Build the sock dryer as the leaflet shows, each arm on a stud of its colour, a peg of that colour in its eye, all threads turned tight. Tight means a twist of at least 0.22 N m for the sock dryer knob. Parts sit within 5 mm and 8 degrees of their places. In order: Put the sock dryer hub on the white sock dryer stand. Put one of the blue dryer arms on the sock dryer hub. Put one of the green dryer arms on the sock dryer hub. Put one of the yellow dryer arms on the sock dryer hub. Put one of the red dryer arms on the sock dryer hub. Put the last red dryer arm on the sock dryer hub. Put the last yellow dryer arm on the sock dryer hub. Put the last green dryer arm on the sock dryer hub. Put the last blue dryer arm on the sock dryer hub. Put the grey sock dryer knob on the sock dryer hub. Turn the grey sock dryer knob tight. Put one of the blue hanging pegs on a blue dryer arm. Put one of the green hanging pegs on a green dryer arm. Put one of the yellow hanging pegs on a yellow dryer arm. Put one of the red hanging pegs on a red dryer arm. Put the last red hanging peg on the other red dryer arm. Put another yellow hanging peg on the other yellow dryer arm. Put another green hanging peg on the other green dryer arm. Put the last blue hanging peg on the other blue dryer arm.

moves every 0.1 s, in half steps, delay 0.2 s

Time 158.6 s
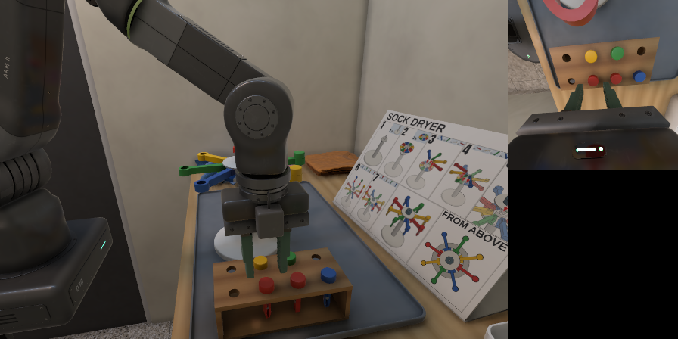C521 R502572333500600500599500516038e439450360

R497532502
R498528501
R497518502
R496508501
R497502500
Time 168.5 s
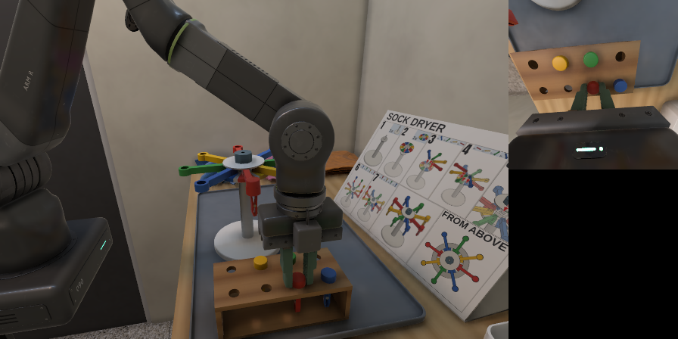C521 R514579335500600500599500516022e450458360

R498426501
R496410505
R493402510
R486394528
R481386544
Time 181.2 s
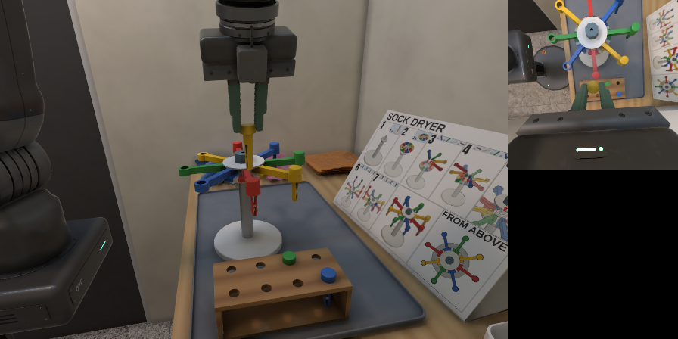C521 R496522354495594534599500516022e415438364

R435506616
R438506617
R441506614
R443506608
R452508589
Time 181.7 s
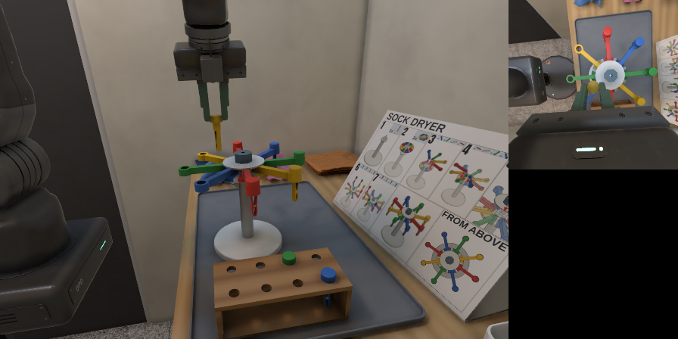C521 R480523384495594533599500516022e397433371

R463512568
R480520540
R492522516
R500516503
hold
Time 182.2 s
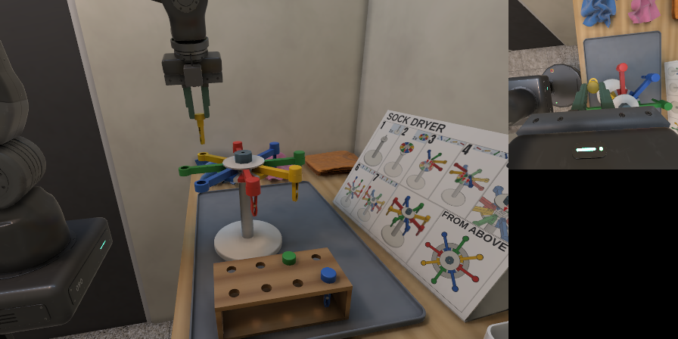C521 R469526405495594533599500516022e388433372

hold
hold
hold
hold
R499500498
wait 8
R498510497
R496522495
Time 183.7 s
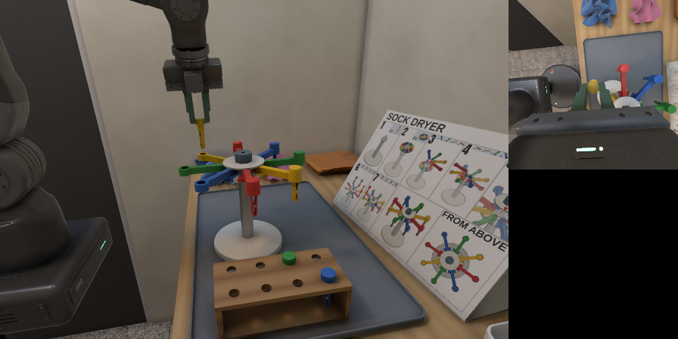C521 R469528406495594534599500516022e389433372

R496534495
R499540498
R500546500
R500548500
R499540498
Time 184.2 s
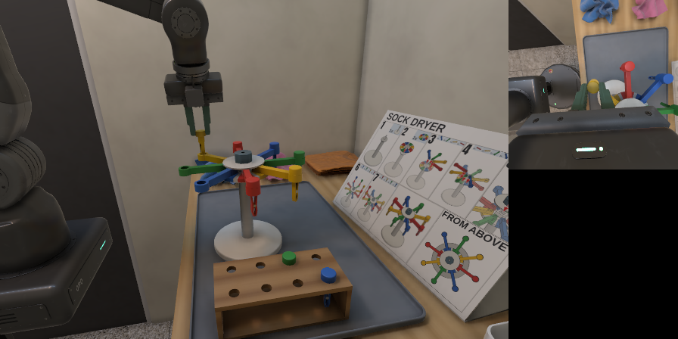C521 R468536405495594534599500516022e392433373

R499530498
R499524498
R500524500
hold
hold
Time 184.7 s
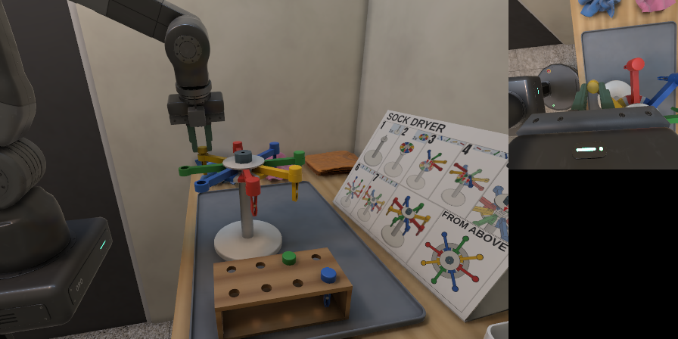C521 R468546405495594534599500516022e398434375

R499502498
R499500498
R499500498500500500500
hold
hold
R499500498500500500517
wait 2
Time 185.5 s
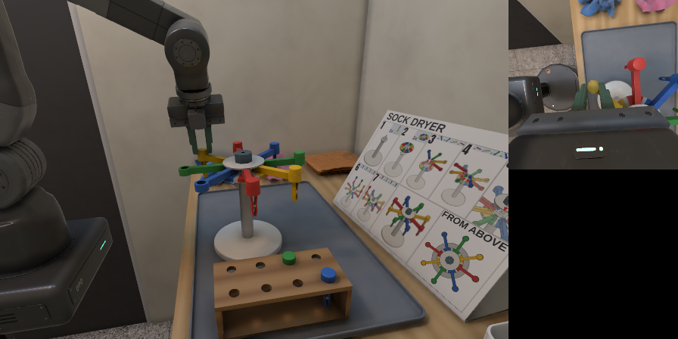C521 R468546405495594534599500516022e398434375

hold
R500492500
R500478500
R505464494499498498500
R511456482497496500500
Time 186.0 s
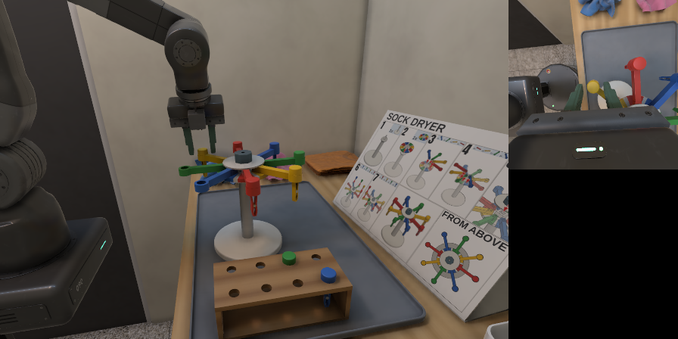C521 R468546405495594534599500516039e398434375

R528460461496490498500
R552470436494484495500
R570480417491480494500
R581482404491476494500
R584480399489474496500
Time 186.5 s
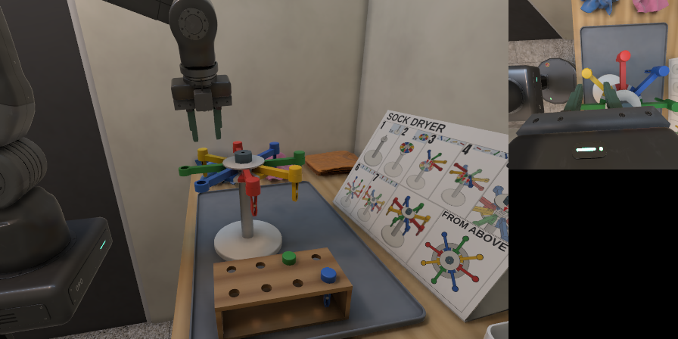C521 R475536397495595531597498523039e398434374

R585478396489474496500
R583488398489474496500
R580502400489476496500
R568532411489478496500
R552568426492480496500
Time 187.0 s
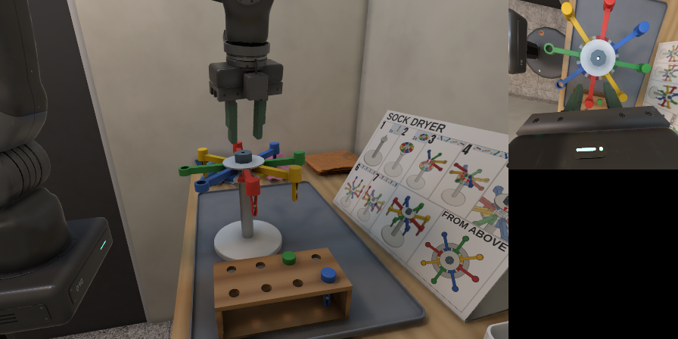C521 R498531370492598521589497545039e417439370

R535598444493484498500
R523618460494488499500
R514620472496490498500
R509608478496492498500
R504582485
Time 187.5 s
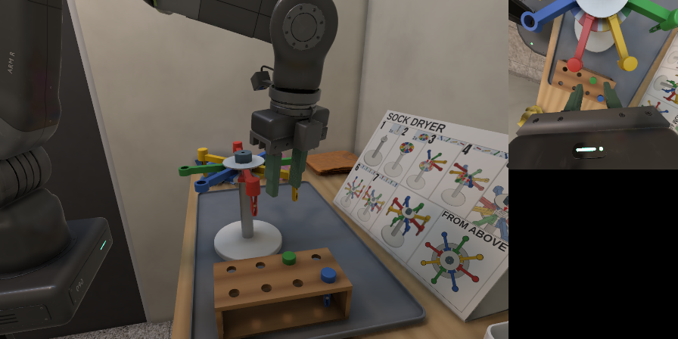C521 R511551351491599513580500560039e438449365

R501554494499498498500
R499528498
R498510501
hold
hold
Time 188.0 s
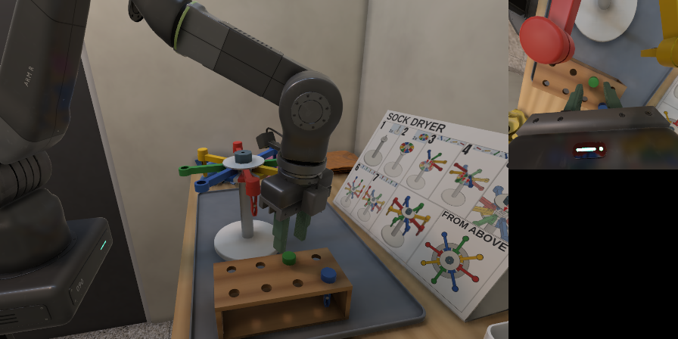C521 R513571348491599511578500563039e448456363

hold
hold
R497498502
hold
R497496502
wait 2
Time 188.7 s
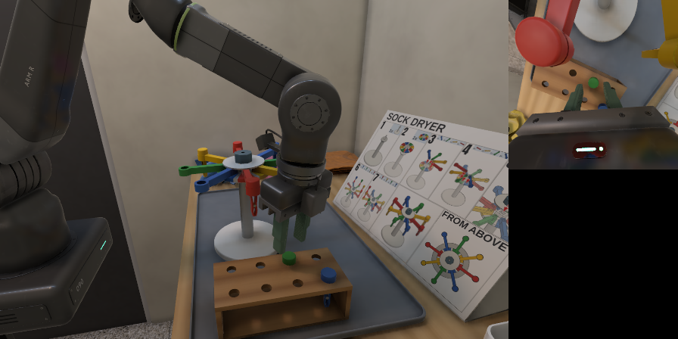C521 R513571348491599511578500563039e448456364

R497506500
R498516501
R498526501
R498532501
R498528501
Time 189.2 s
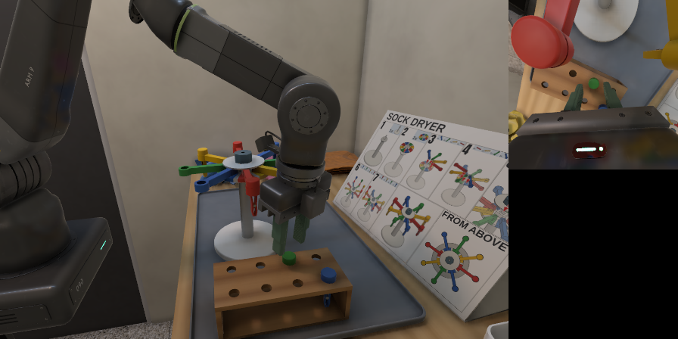C521 R512573348491599511578500563039e448456364

R498520501
hold
hold
R497498500500500500462
hold
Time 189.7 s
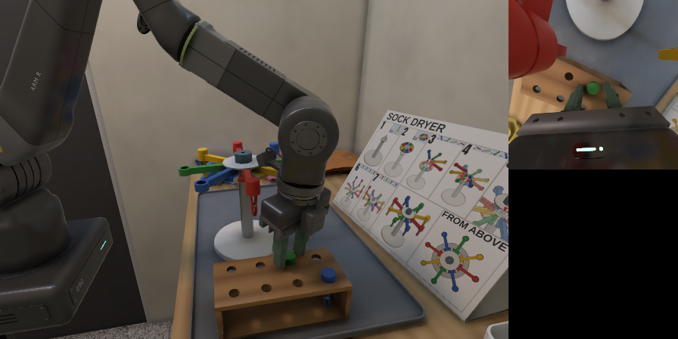C521 R513579348491599511578500563039e452459363

R498500501
hold
hold
hold
hold
hold
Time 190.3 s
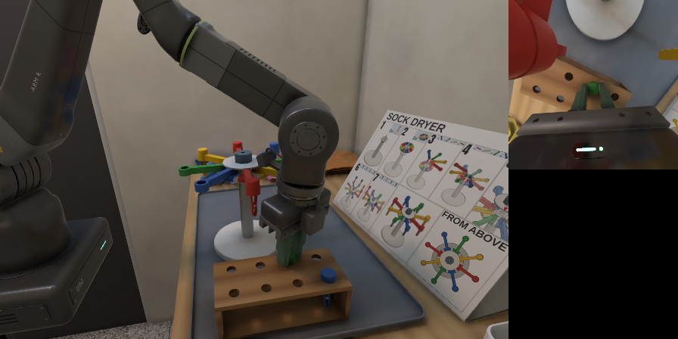C521 R513579348491599511578500563021e452459363

R497486500
R497470500
R498448501
R498430501
R495414504
R494406509
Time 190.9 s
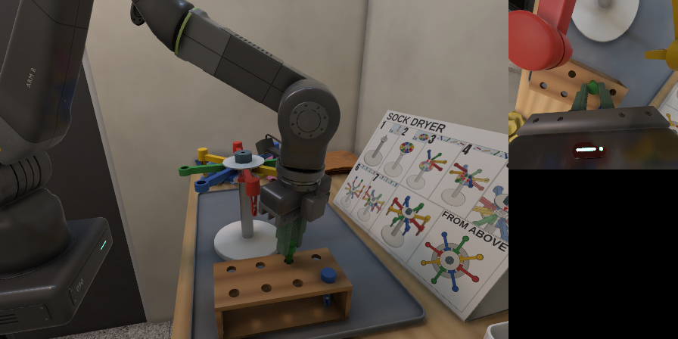C521 R512571348491599511578500563021e449456364

R488398524
R480390537
R474384545
R472386549
R467392550
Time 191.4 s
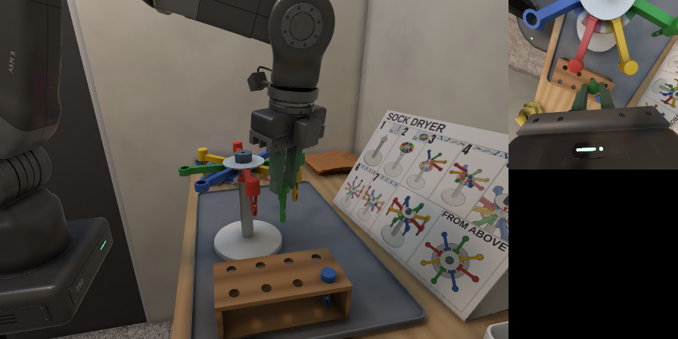C521 R510544354492599511578500563021e435447367

R458402551
R437426552
R416454555
R400486553
R392510549
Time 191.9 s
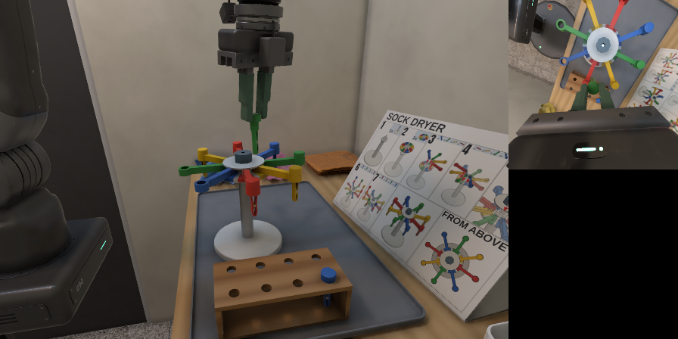C521 R497520368492599511578500563021e416438371

R389524546
R395526544
R414524535
R436524525
R464526515
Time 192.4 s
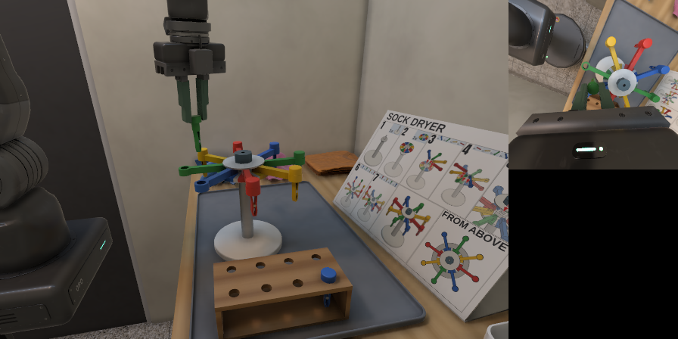C521 R469524381492599511578500563021e390433371

R485524506
R497516502
hold
hold
hold
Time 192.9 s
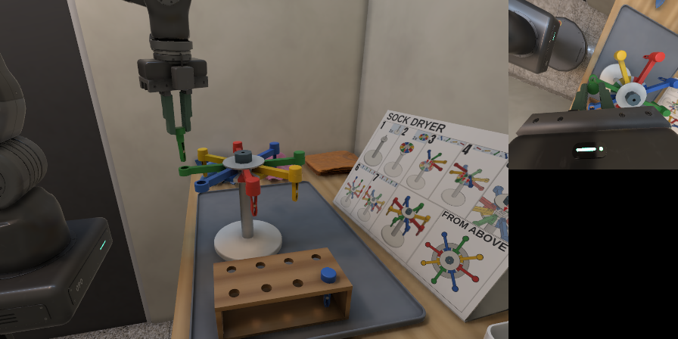C521 R463529384491599511578500563021e384432370

hold
hold
R502500499
hold
R500500497
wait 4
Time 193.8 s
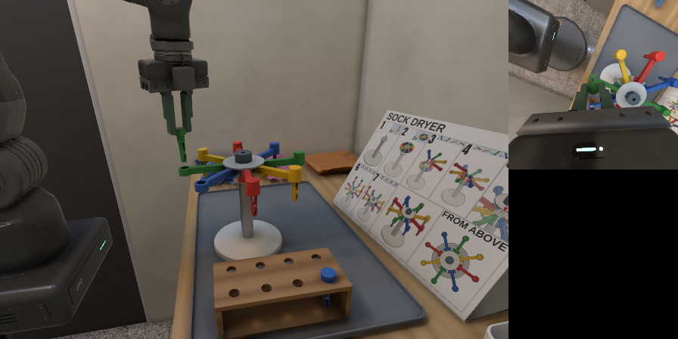C521 R463529383491599511578500563021e384432370

R500500500
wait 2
R499510498
R499522496
R499534496
R502540499
R500546500
R500546500
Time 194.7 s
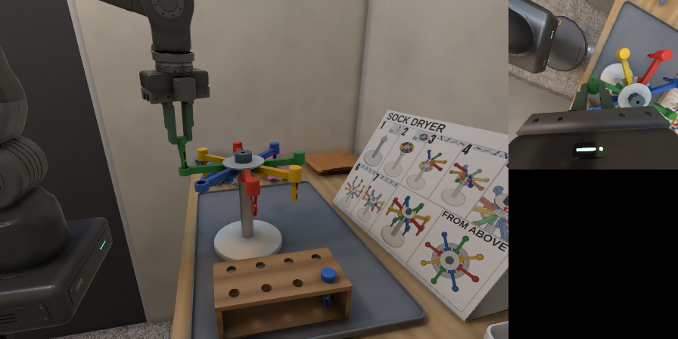C521 R463535383491599511578500563021e386432371

R499538498
R499530498
R498526501
R500524500
R500514500
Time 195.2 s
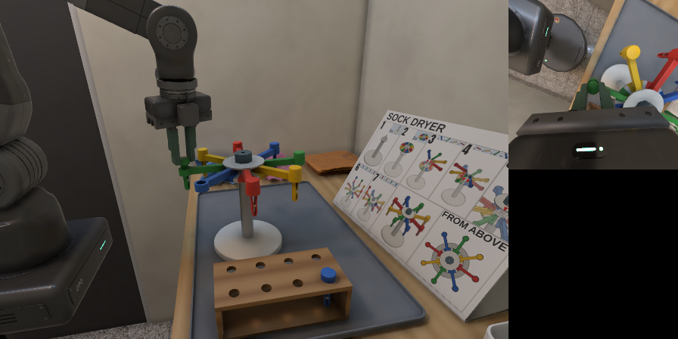C521 R463545382491599511578500563021e392433372

hold
R500502500
R500500500
hold
hold
R500500500500500500517
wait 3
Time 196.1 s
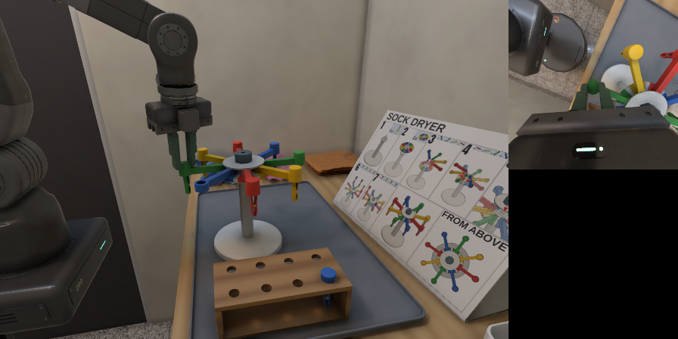C521 R463547383491599511578500563021e394433373

hold
hold
R500492500
R499480498
R505468496
R514460492
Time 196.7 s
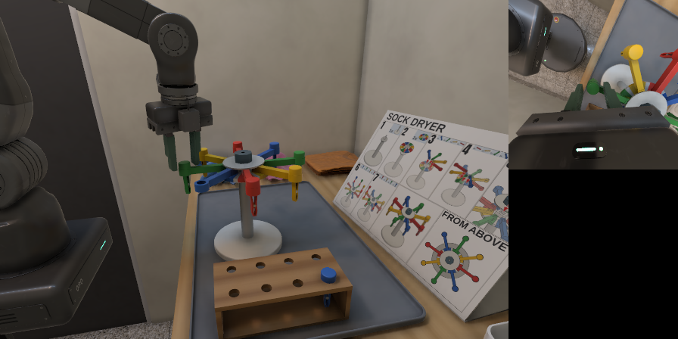C521 R463546383491599511578500563038e394433373

R536464481
R562478466497500500500
R587490452496500498500
R604492445495500496500
R610494440496500495500
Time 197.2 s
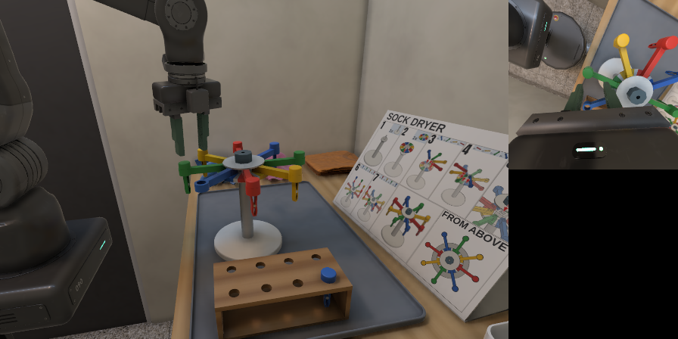C521 R471538378491599510578500563038e396433372

R610500437496500495500
R608510434494500495500
R604524432494500495500
R597542432494500495500
R588560431495500494500
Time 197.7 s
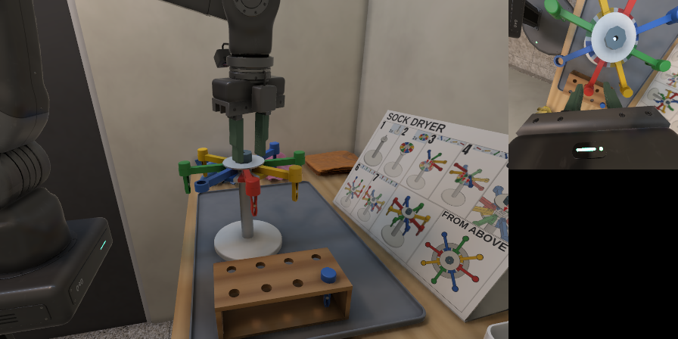C521 R500538362494600507578500563038e420440371

R574576432495500494500
R559588436494500495500
R545590446494500495500
R532586459
R515570474
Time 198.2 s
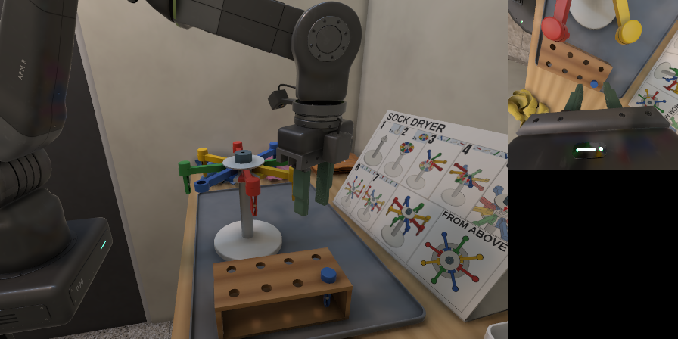C521 R522555344498600502578500563038e444453365

R504546489
R500524500
hold
R497502502499500498500
hold
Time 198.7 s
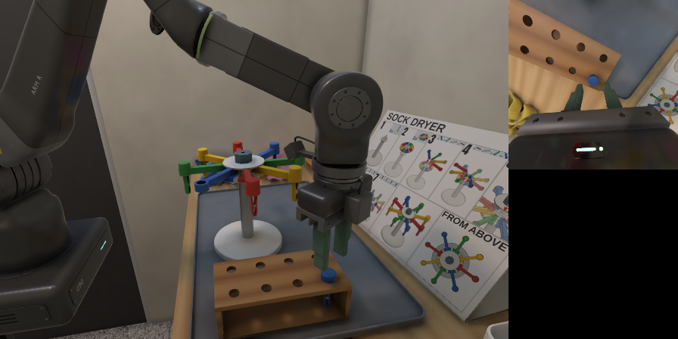C521 R527571337500600501578500563038e454461361

hold
R498506501
R497514500
R497526500
R497530500
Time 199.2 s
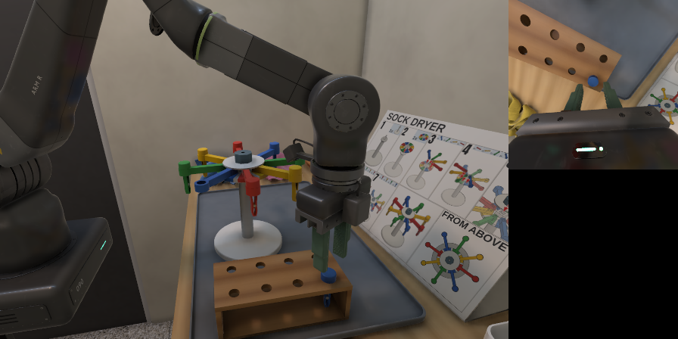C521 R527572337500600500578500563038e454461361

R498526501
R498518501
R498510501
hold
hold
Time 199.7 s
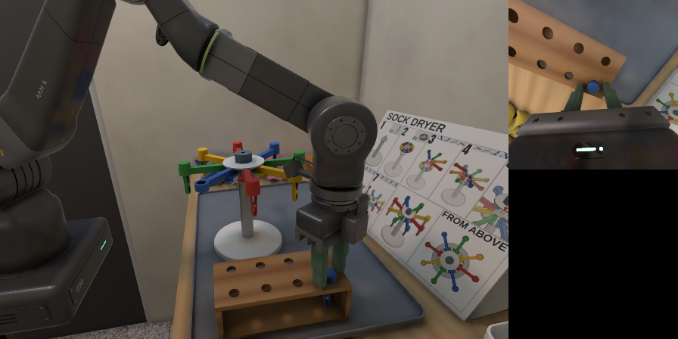C521 R527579337500600500578500563038e457464361

R498498501500500500462
hold
hold
hold
hold
hold
